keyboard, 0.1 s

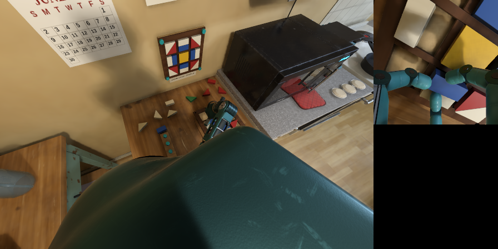R 148 709 402, -2 100 5, 41 5 -91, 27, tips 0 -16 132, 21 12 137, -21 12 137. Base. Head -46 62. Camera 742, 0 89 46, 100 0 0

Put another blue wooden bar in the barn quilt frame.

> d1 f1 s1 k1 x15 index 1 0 0
